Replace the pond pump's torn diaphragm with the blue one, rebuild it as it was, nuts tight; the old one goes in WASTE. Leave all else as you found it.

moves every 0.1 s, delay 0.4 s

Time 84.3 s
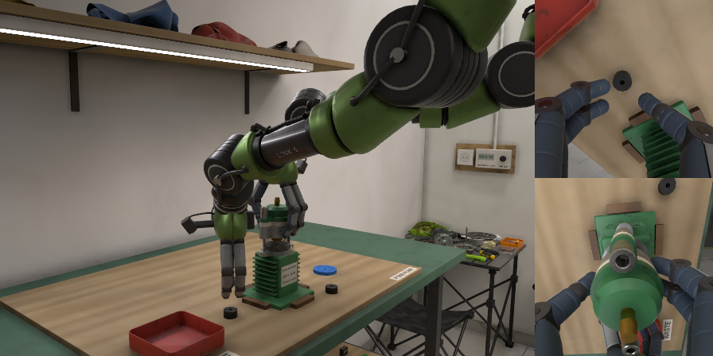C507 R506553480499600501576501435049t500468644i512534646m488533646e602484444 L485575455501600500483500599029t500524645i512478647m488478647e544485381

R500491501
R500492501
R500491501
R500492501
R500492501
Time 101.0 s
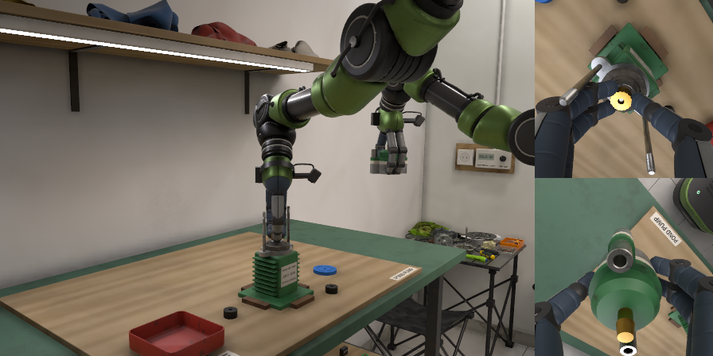C507 R577530543500600500513500401049t500467645i512533646m488533646e627508461 L506557479500600508505508400010t500514644i512486646m488486646e542475417

L502498499500418500500t500478490i500515494m500515494
L501498499500418499500t500480490i500513494m500514494
L501498499500421499500t500484493i500510496m500511496
L501497499501441498500t500485494m500510496
L501497498501464498500t500484493m500511496
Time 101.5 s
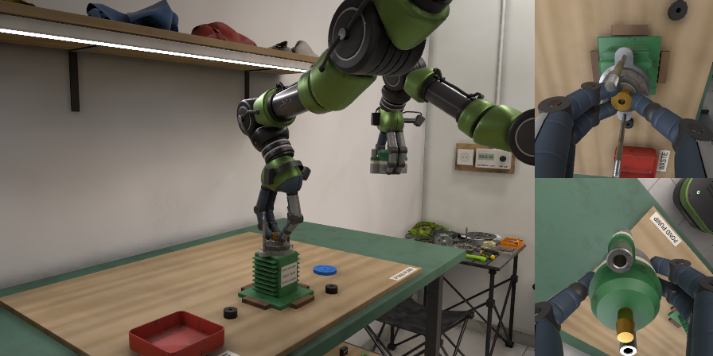C507 R577530543500600500513500401049t500467645i512533646m488533646e627508461 L507557479492600504582509444009t500514644i512488645m488488646e538475414

L501498498
hold
hold
hold
Lt500489496i500508497m500508497
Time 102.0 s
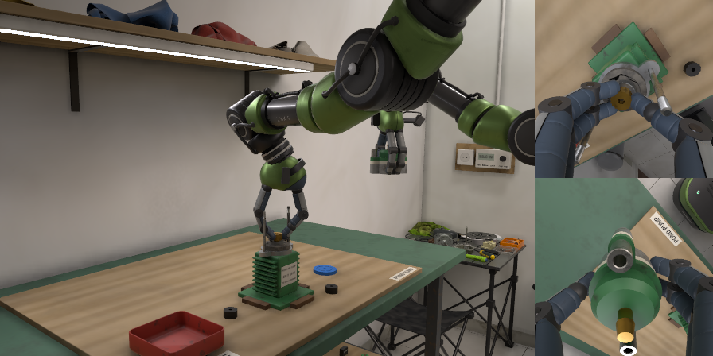C507 R577530543500600500513500401049t500467645i512533646m488533646e627508461 L507556480492600499599508512010t500514644i512487646m488487646e540486406

L500498498500503500500t500496499i500503499m500503499
L500498497500523500500t500501500i500499500m500499500
L500498497500547500500t500502500i500498500m500498500
L500499496500567500500t500503500i500497500m500497500
L500498496500576499500t500503500i500496500m500496500
L501498496499580499500t500502499
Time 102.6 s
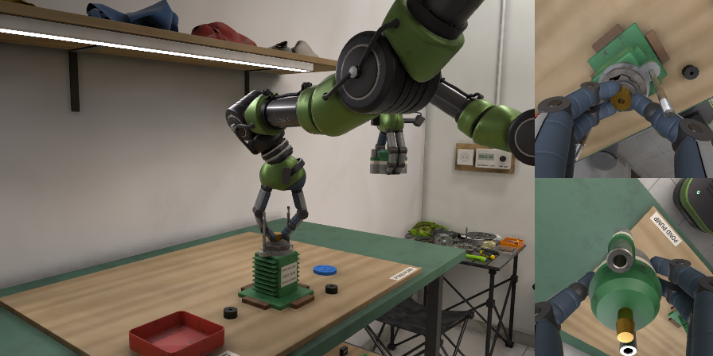C507 R577530543500600500513500401049t500467645i512533646m488533646e627508461 L507556480492600499599508512011t500515645i512487646m488486646e539485406

L501497496499581499500
L502497495499582499500
L502497495499578499500
L501497494499558500500
L501497494499535500500t500499500i500499500m500498500
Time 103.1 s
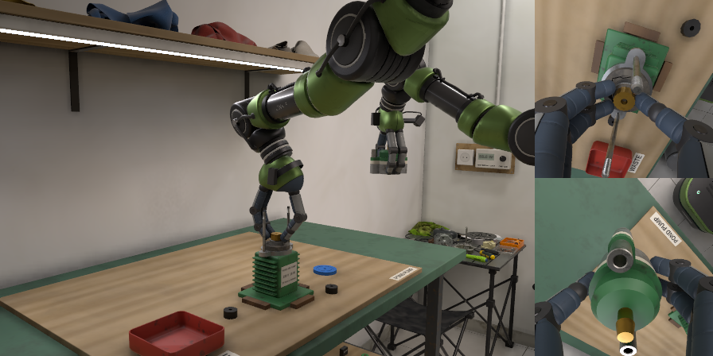C507 R577530543500600500513500401049t500467645i512533646m488533646e627508461 L506557480494600505574508433021t500520645i512482646m488482646e537470418

L501498495t500500501i500498500
Lt500501501m500498500
hold
hold
Lt500497500i500503500m500504500
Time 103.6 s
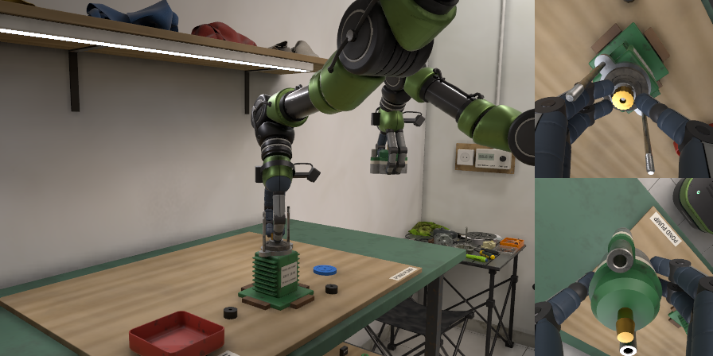C507 R577530543500600500513500401049t500467645i512533646m488533646e627508461 L506556479500600508502507400022t500520644i512481646m488481646e542474417

Li500504500
L501499498501499500500t500496500i500504500m500504500
L501499498501495500500t500496500i500504500m500504500
L501499498501476500500t500497499i500503499m500503499
L502499498501454501500t500484493i500512495m500513495
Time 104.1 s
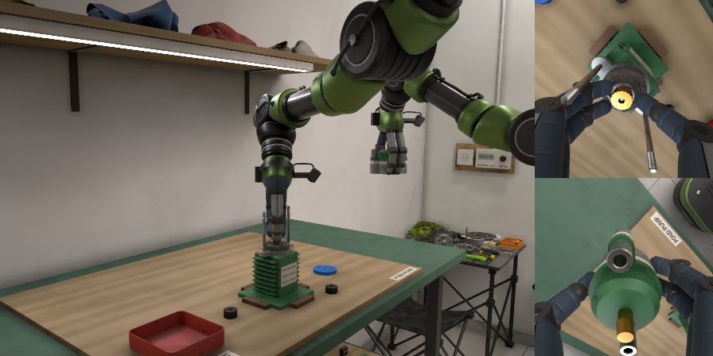C507 R577530543500600500513500401049t500467645i512533646m488533646e627508461 L506556479500600507500507400020t500519645i512482646m488482646e542474417

L502498498500435500500t500477488i500518492m500518492
L502498499500424500500
L502497499500420499500t500477488i500516493m500516493
L502497499500418499500t500474486i500518492m500518492
L501497500500418499500t500473485i500519491m500519491
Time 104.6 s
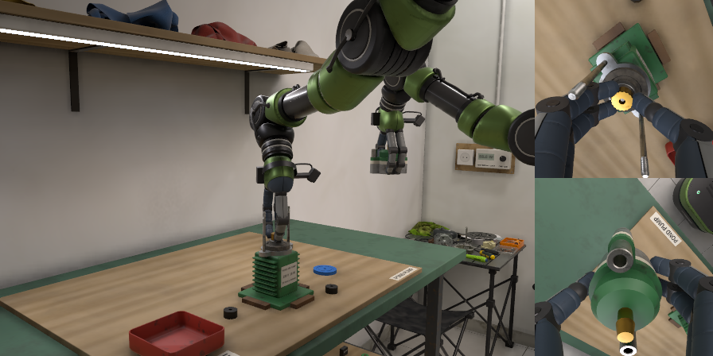C507 R577530543500600500513500401049t500467645i512533646m488533646e627508461 L506557479496600508534509406010t500515644i512488645m488488645e540472418

L501497500500422499500
L501497499501442499500
L501497499501465499500
L501497498501484499500
hold
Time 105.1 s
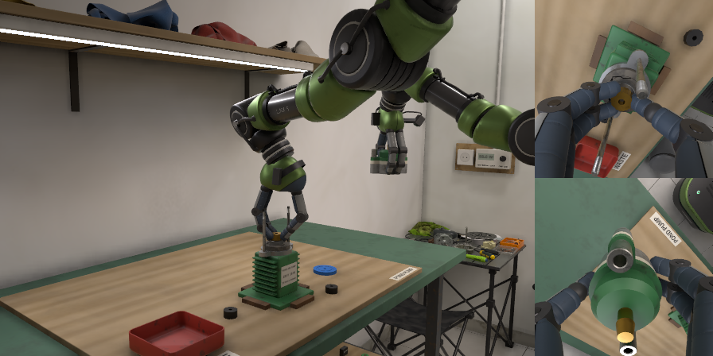C507 R577530543500600500513500401049t500467645i512533646m488533646e627508461 L507557480491600500598509483009t500514643i512488645m488488645e538481410

L501497498t500475486
hold
hold
hold
hold
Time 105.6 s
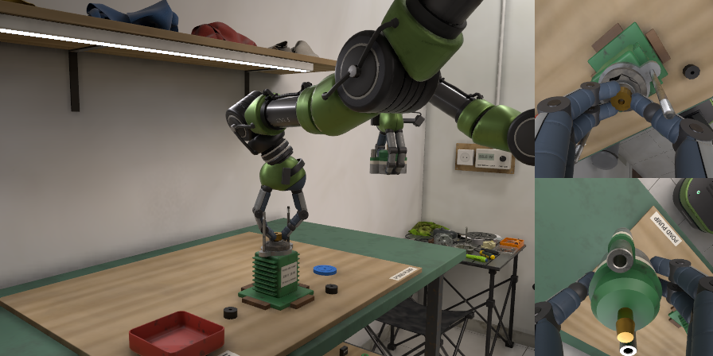C507 R577530543500600500513500401049t500467645i512533646m488533646e627508461 L507557480492600498599508513009t500514643i512488645m488488645e540486405

L500496498
hold
L500496499
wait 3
Lt500481491i500514494m500515494
L500496498500503500500t500493497i500505498m500505498
L500496498500523500500t500501500i500499500m500499500
L500497497500547500500t500502500i500498500m500498500
L500497497500566499500t500502500i500497500m500497500
L501498496500576499500
L501498495499580499500
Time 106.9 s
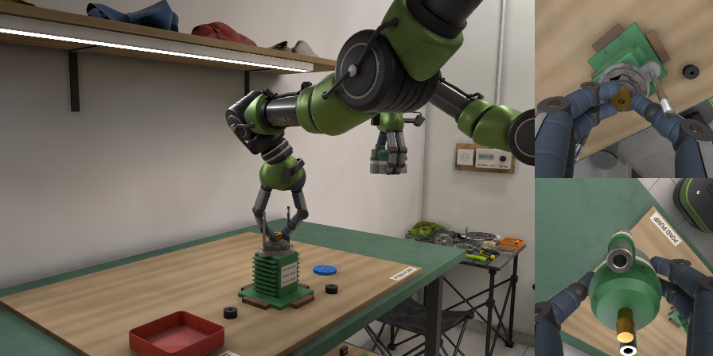C507 R577530543500600500513500401049t500467645i512533646m488533646e627508461 L507556480492600498599508512011t500515644i512487645m488487645e539485406

L501498494499582499500
L500498494499582499500t500498499
L501498494499578500500
L501498494499558500500t500497498
L501498495499535501500t500496498
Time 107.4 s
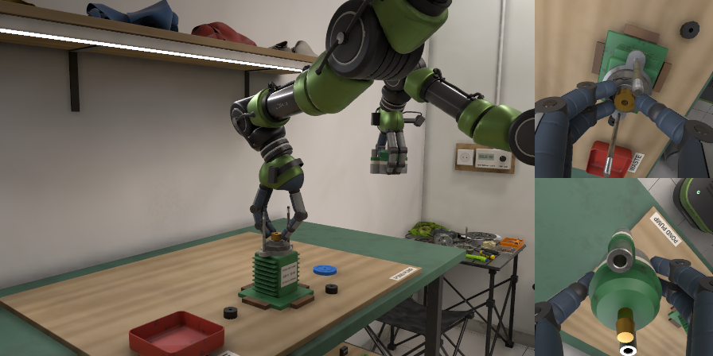C507 R577530543500600500513500401049t500467645i512533646m488533646e627508461 L506556480494600506574508433019t500520644i512484645m488484646e537470418

L501498496
Lt500499500
L501499497499502500500
hold
hold
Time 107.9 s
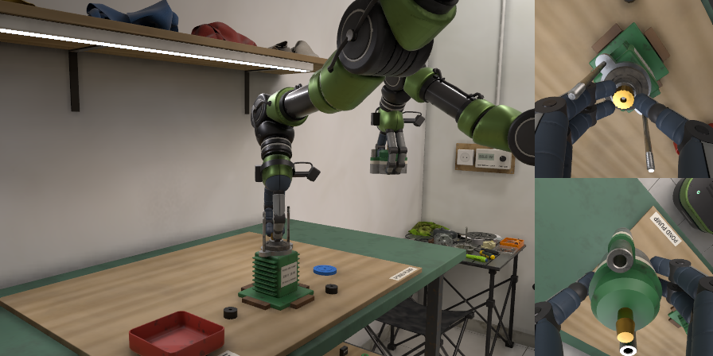C507 R577530543500600500513500401049t500467645i512533646m488533646e627508461 L506556479500600508503508400017t500517643i512484645m488484646e542474418

Lt500500501
hold
Lt500501502i500501501m500502501
L501499497501499500500t500499502i500502501
Lt500498501i500503501
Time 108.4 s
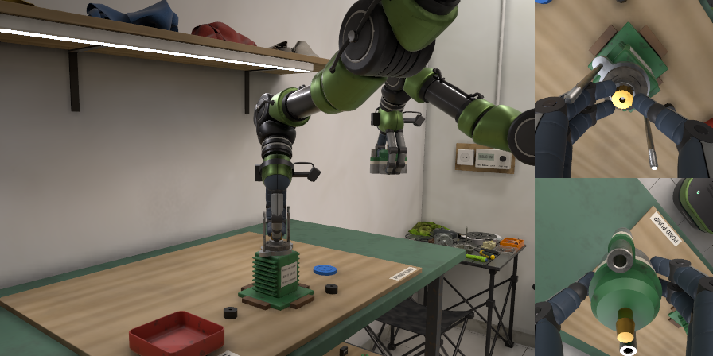C507 R577530543500600500513500401049t500467645i512533646m488533646e627508461 L506556479500600506499506400016t500517643i512484645m488484646e542473418

Lt500494498i500505499m500505499
L501499497501495500500t500478488i500517492m500518492
L502499497501476500500t500468480i500526486m500526486
L502498498501454500500t500474485i500520490m500521489
L502497499500435500500t500477488i500519492m500520491
L502497499500425500500
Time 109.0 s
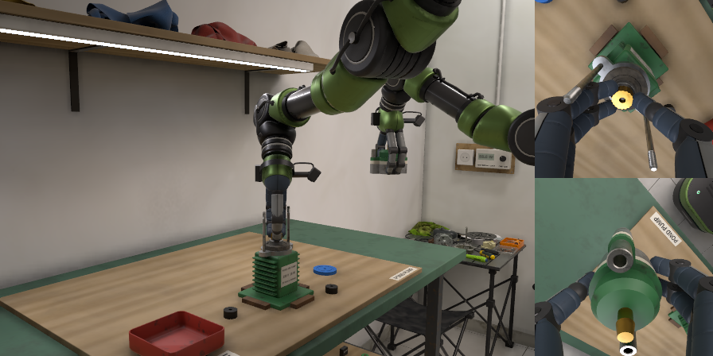C507 R577530543500600500513500401049t500467645i512533646m488533646e627508461 L506556479500600507501507400011t500515644i512487646m488487646e542474418

L502497500499420500500i500518492
L502497500500418499500
L501497500500418499500
L501497500501421499500t500478489i500516493m500518492
L501497499501441498500
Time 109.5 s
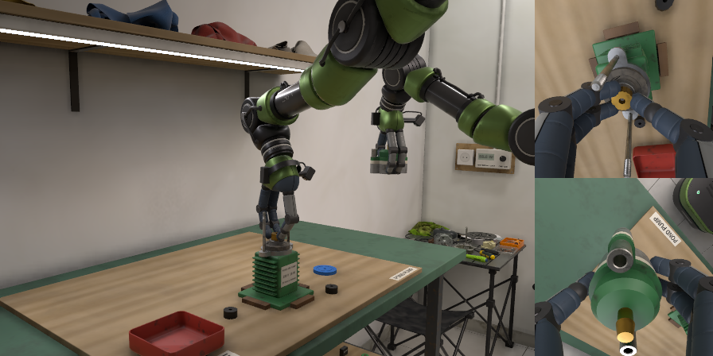C507 R577530543500600500513500401049t500467645i512533646m488533646e627508461 L506556479494600506569508428009t500514643i512488645m488488645e538472417

L501497499501464498500t500479490
Lm500518492
hold
hold
Lt500485494i500511495m500513494
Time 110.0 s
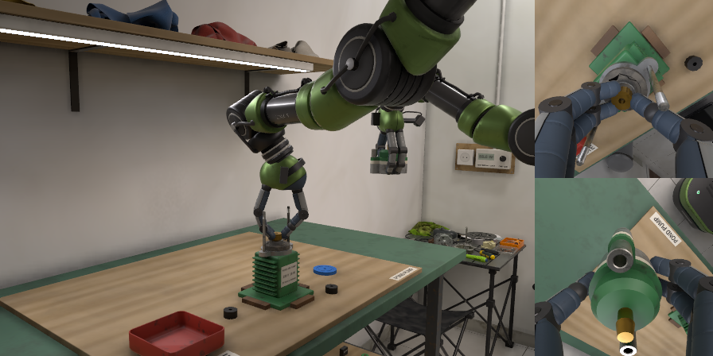C507 R577530543500600500513500401049t500467645i512533646m488533646e627508461 L507556480492600499599508508009t500514643i512488645m488488646e539485406

Lt500490497i500507497m500509497
Lt500496499i500503499m500503499
L501498498500503500500t500500499i500499500m500499500
L501498498500523501500t500502499i500498500m500498500
L500499497500547501500t500503500i500497500m500497500
L500499497500567500500t500503500
L501499496500577500500m500498500
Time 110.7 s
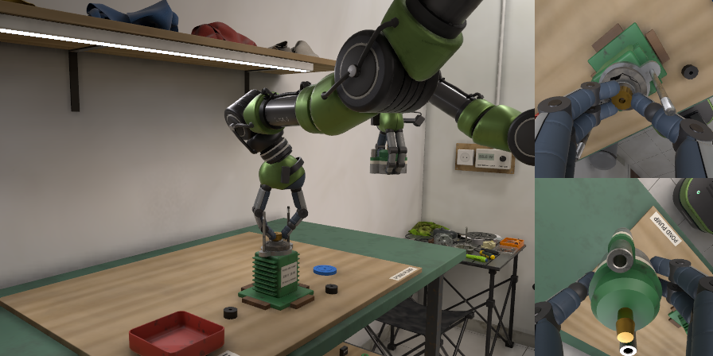C507 R577530543500600500513500401049t500467645i512533646m488533646e627508461 L507556480493600499599507514011t500515644i512487646m488487646e539486405

L501498496499580499500
L501498495499581499500
L501497495499582499500
L502497494499578500500t500499499
L501497494499558500500t500498499
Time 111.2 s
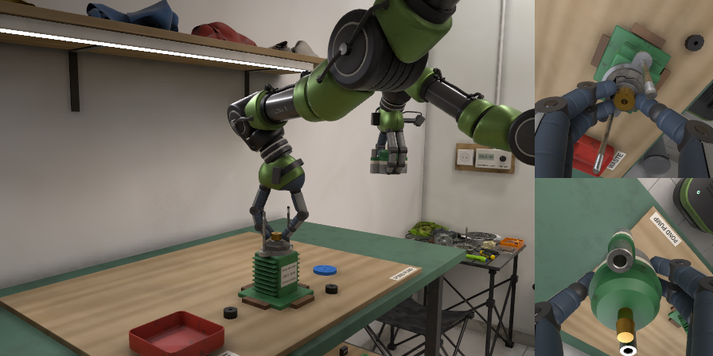C507 R577530543500600500513500401049t500467645i512533646m488533646e627508461 L506556480492600504586509450019t500520644i512484646m488484646e537474415

L502497495499535500500
Li500498500m500497500
Lt500501501i500497500
Lt500502502i500496500m500497500
Lt500502502m500498500
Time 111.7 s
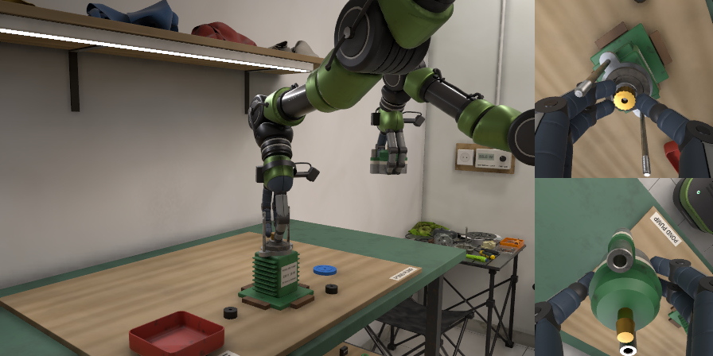C507 R577530543500600500513500401049t500467645i512533646m488533646e627508461 L506556479499600508508508401019t500519643i512484646m488483646e542474417

Lt500499501i500503500m500504500
L501499497500499500500t500496500
L500499497t500496500m500505500
Lt500496500i500504500m500503500
L500499497500495500500t500497499i500502500m500503499
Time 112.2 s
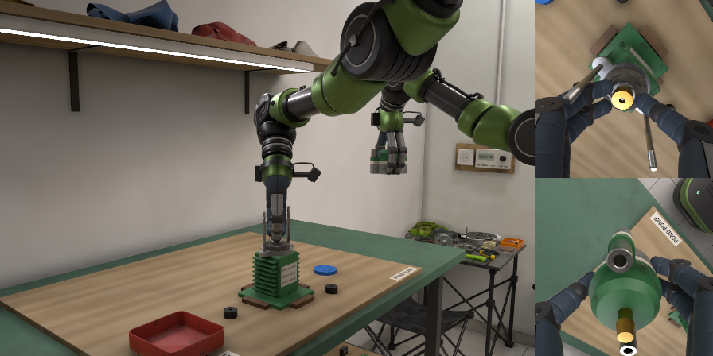C507 R577530543500600500513500401049t500467645i512533646m488533646e627508461 L506556479500600507499507400024t500521645i512480646m488480646e543475417

L501499498500476500500t500486494i500511496m500512495
L502499498500454500500t500481491i500515494m500516493
L502498498500435500500t500481491i500515494m500515494
L502497499500424500500t500480490
L502497499500420500500t500478489i500515494m500515494
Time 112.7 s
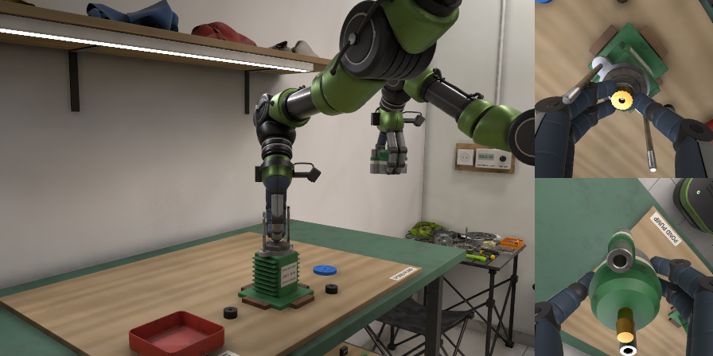C507 R577530543500600500513500401049t500467645i512533646m488533646e627508461 L506556479500600507502507400014t500516645i512485646m488486646e542473418

L502497499500418500500t500477488i500516493m500516493
L501497499501418499500
L501497500501422499500t500478489i500515493
L501497499501442498500t500479489m500515493
L501497499501465499500
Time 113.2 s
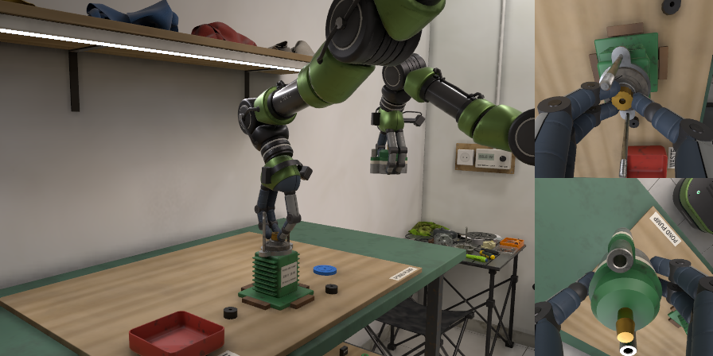C507 R577530543500600500513500401049t500467645i512533646m488533646e627508461 L506556479493600504576508436009t500515644i512488645m488489645e537474415

L501497499501484499500
hold
hold
hold
Lt500484493i500512495m500512495
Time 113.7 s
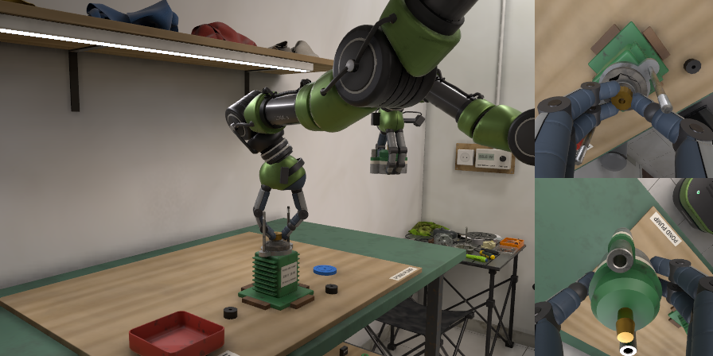C507 R577530543500600500513500401049t500467645i512533646m488533646e627508461 L507556480493600498599507510009t500514644i512488645m488488645e539485406

L500497498500503500500t500494498i500504499m500504499
L500497498500523500500t500501500i500499500m500499500
L500498497500547500500t500502500i500498500m500498500
L500498497500567500500t500502500i500497500m500497500
L501499496500576500500t500502500i500497500m500497500
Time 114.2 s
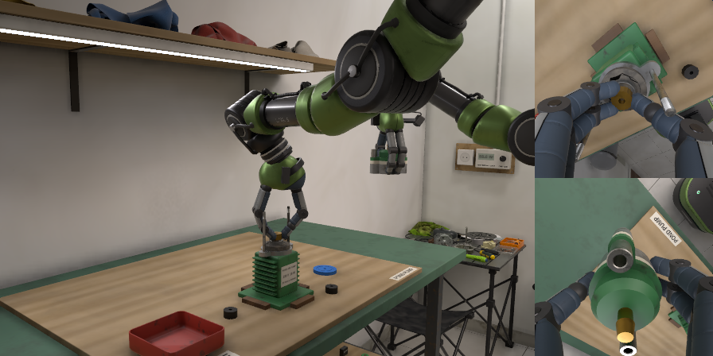C507 R577530543500600500513500401049t500467645i512533646m488533646e627508461 L507556480493600499599507513010t500515644i512487645m488488646e539486405

L501498495499580500500t500501499
L501498495499581499500
L501497495499582499500t500499499
L501497495499578499500
L502497494499558500500t500498499
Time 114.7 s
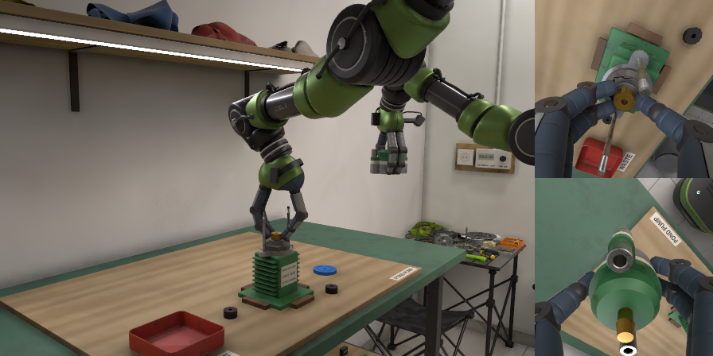C507 R577530543500600500513500401049t500467645i512533646m488533646e627508461 L506556480493600505580509441019t500520645i512483646m488484646e537474415

L502498495499535500500t500498499
Lt500499500i500499500m500498500
Lt500501501i500497500m500497500
L501499497t500502502i500497501m500496501
Lt500503502
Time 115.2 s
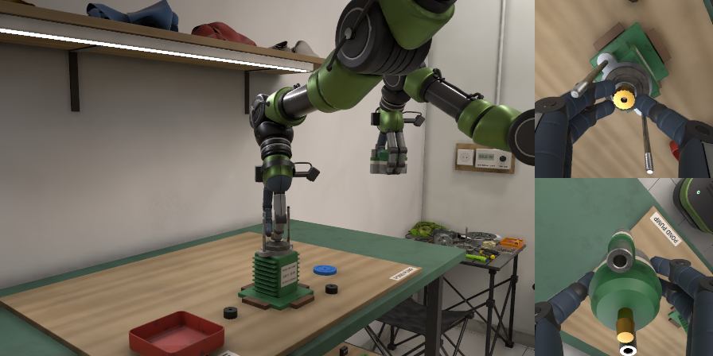C507 R577530543500600500513500401049t500467645i512533646m488533646e627508461 L506556479500600508505508400018t500519643i512483646m488484646e542474418

hold
Li500499500
Lm500499500
hold
hold
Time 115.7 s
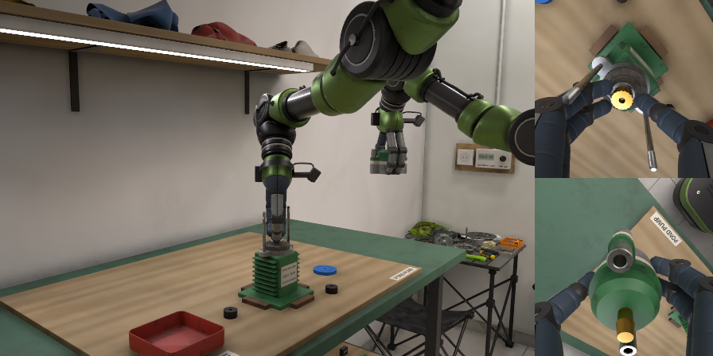C507 R577530543500600500513500401049t500467645i512533646m488533646e627508461 L506556479500600507500507400025t500522645i512480647m488480647e542474417

L500500497
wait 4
Lt500495500i500505500m500505500
L501498498
L501498498500499500500t500495500i500505500m500505500
L501498498500495500500t500496499i500503499m500503499
L502498497500476500500t500485494i500511496m500512496
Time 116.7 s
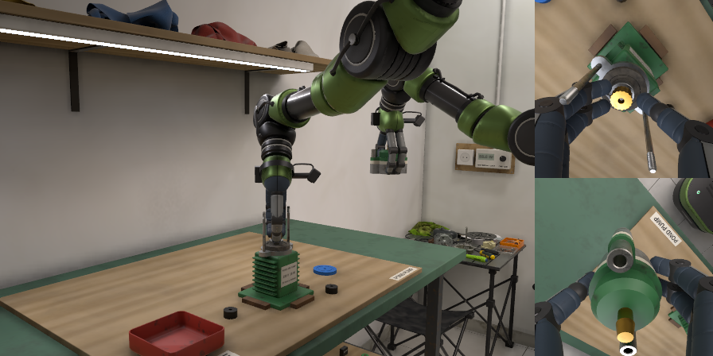C507 R577530543500600500513500401049t500467645i512533646m488533646e627508461 L506556479500600507500507400025t500522646i512479646m488479647e542474417

L502498497500454500500t500480491i500515494m500516494
L502497498500435500500t500485493i500511496m500511496
L502497499500424500500t500485493i500511496
L502497499500420500500t500487494i500509497m500508497
L502497499500418500500t500483493i500511496m500510496
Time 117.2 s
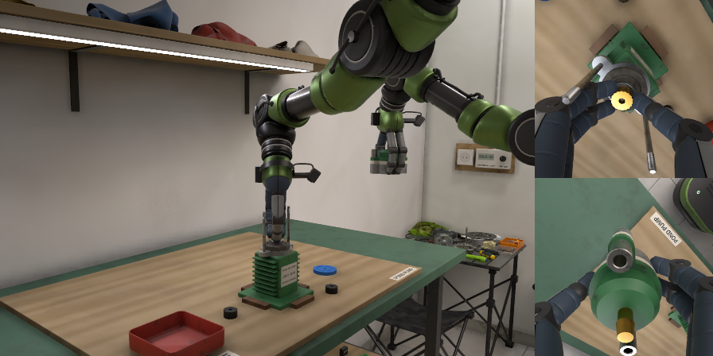C507 R577530543500600500513500401049t500467645i512533646m488533646e627508461 L506556479499600507511507401011t500514645i512486646m488487646e541471419

L501497499501418499500t500482492m500511496
L501497499501422499500
L501497499501442498500
L501497499501465498500t500483493m500510496
L501497498501484499500
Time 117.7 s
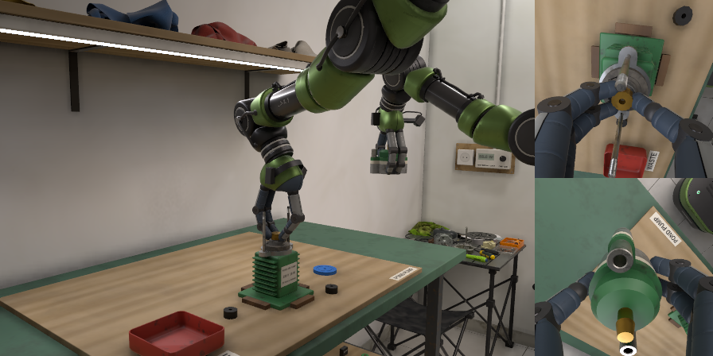C507 R577530543500600500513500401049t500467645i512533646m488533646e627508461 L506556479492600503588508453010t500515644i512487645m488488645e538478412

Lt500486494i500511496m500510496
Li500510496m500509496
Lt500487495i500509497m500508497
Lt500488495
Lt500491497i500507498m500506498
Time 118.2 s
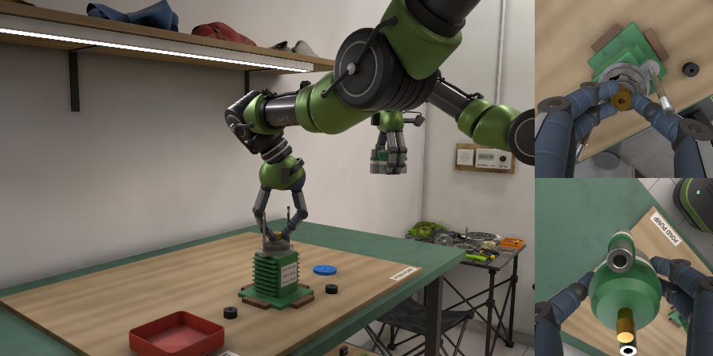C507 R577530543500600500513500401049t500467645i512533646m488533646e627508461 L507556480493600499599507512010t500514644i512487646m488488646e539486405

L500498498t500497499i500503499m500502499
L500498498500503500500t500501500i500499500m500499500
L500498498500523500500t500502500i500498500m500498500
L500498497500547500500t500503500i500497500m500497500
L500499496500567500500t500503500i500496500m500496500
L500499496500576500500t500504500i500496500m500494500
L501498496499580500500t500504500i500496500
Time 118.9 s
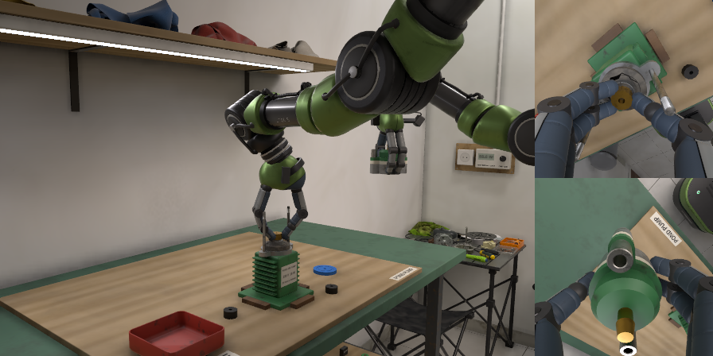C507 R577530543500600500513500401049t500467645i512533646m488533646e627508461 L507556480493600499599507512013t500516645i512485647m488486646e539485406

L502497496499581499500
L502497495499582499500t500501500
L502497495499578499500
L502497494499558500500
L501497495499535500500
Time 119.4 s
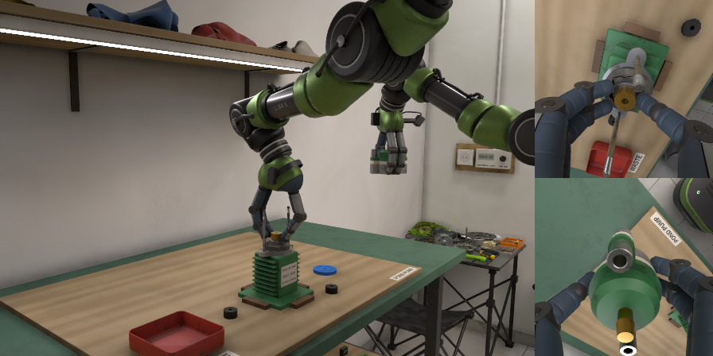C507 R577530543500600500513500401049t500467645i512533646m488533646e627508461 L506557480493600506574509433025t500522645i512480647m488480646e537471417

L501498495
hold
hold
hold
Lt500496500i500504500m500504500
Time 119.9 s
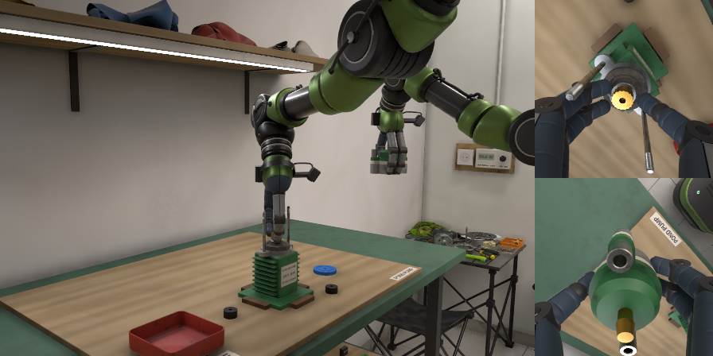C507 R577530543500600500513500401049t500467645i512533646m488533646e627508461 L506556479500600508502508400026t500523645i512479647m488479646e542474417

L501499498500499501500t500495500i500505500
Lt500495500i500505500m500504500
L501499498500495500500t500495500i500504500m500504500
L501498498500476500500t500490496i500508497m500508497
L502498498500454500500t500498500i500502500m500502500
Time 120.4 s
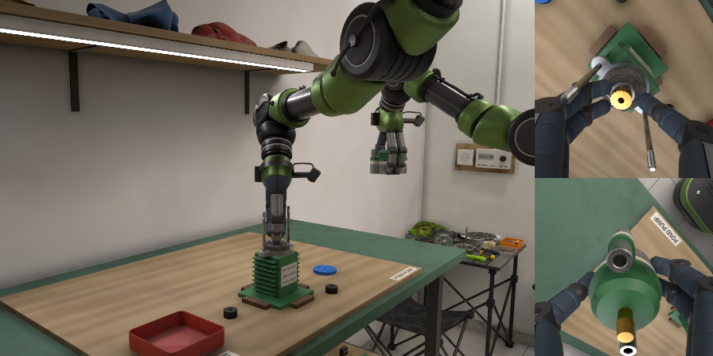C507 R577530543500600500513500401049t500467645i512533646m488533646e627508461 L506556479500600507500507400023t500521645i512481647m488481646e543475417

L502498498500435500500t500492497i500506498m500505498
L502497498500424500500t500484493i500511496m500510496
L502497498500420500500t500477488i500515493m500515494
L502497499500418499500t500478489i500513494m500512495
L501497499501418499500t500480491
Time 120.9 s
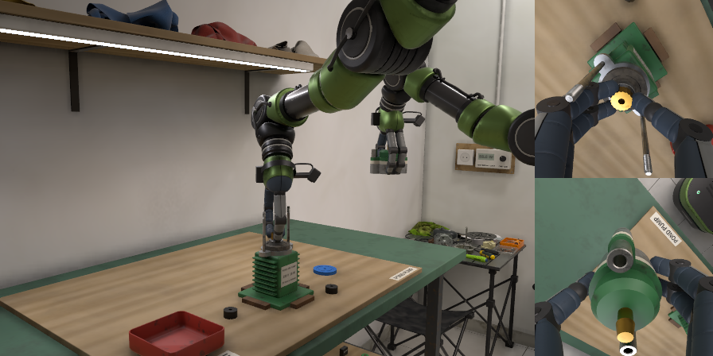C507 R577530543500600500513500401049t500467645i512533646m488533646e627508461 L506556479498600507526507404013t500516645i512486646m488486646e539469420

L501497499501422499500t500480490i500514494
L501497499501441499500t500479490m500512495
hold
hold
hold
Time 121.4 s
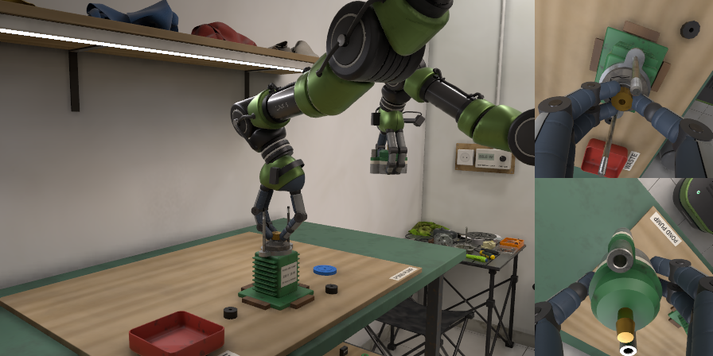C507 R577530543500600500513500401049t500467645i512533646m488533646e627508461 L507556480492600501596508473010t500515644i512488645m488488645e538481410

hold
Lt500481491
Lt500485494i500511496m500509497
Rt500523493i500482496m500483496 Lt500495498i500504499m500503499
L500497498500503500500t500501500i500499500m500499500
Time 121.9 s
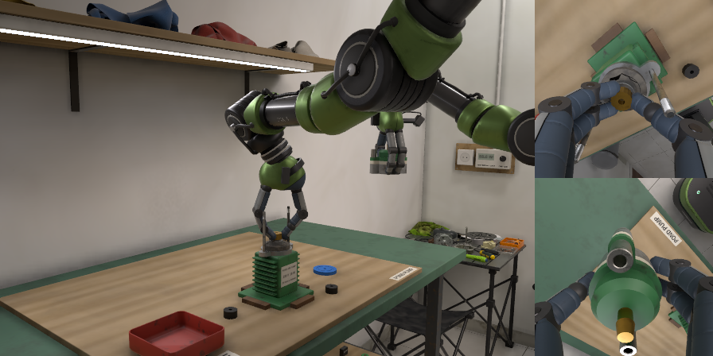C507 R577530543500600500513500401049t500467645i512533646m488533646e627508461 L507556480493600498599507513009t500514644i512488646m488488645e539486405

L500498497500523500500t500502500i500498500m500498500
L500498497500547500500t500503500i500497500m500497500
L500498496500566500500t500503500i500497500m500496500
L501498496500576499500m500497500
L501498496499580499500t500500499
L502498496499581499500
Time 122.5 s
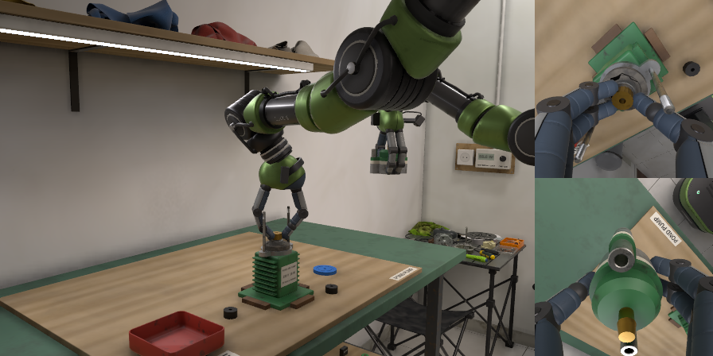C507 R577530543500600500513500401049t500467645i512534646m488533646e627508461 L506556480492600500600508496016t500518645i512485646m488485646e538483408

L502497495499582499500
L502497494499578499500
L501497494499558500500
L501497494499535500500
Li500498500m500499500
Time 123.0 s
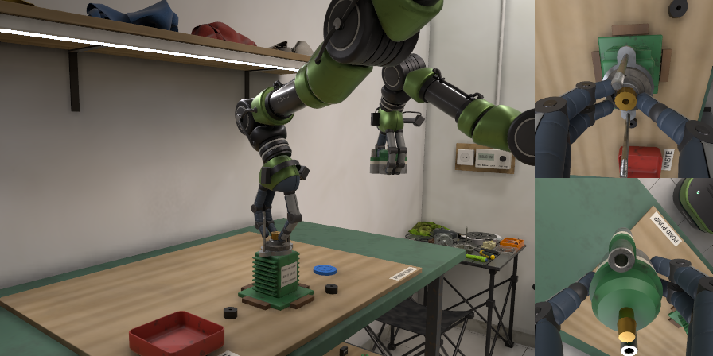C507 R577530543500600500513500401049t500467645i512534646m488533646e627508461 L506556480496600507549508413021t500521644i512483646m488483646e538468419

L501498497t500501501i500497500m500498501
Lt500502501i500497500m500497501
Lt500502501
Lt500498500i500504500m500503500
Lt500496500m500505500
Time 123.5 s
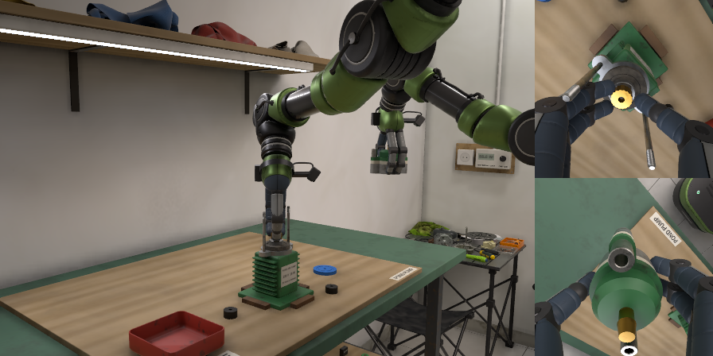C507 R577530543500600500513500401049t500467645i512534646m488533646e627508461 L506556479500600507500507400021t500520644i512481646m488482646e542474418

hold
L501499497500499500500t500497500i500504500m500504500
L501499498500495500500t500501500i500501500m500501500
L502499498500476500500t500492497i500507498m500507498
L502499498501454500500t500482492i500514494m500514494
L502498498500435500500t500473486i500521490m500521490
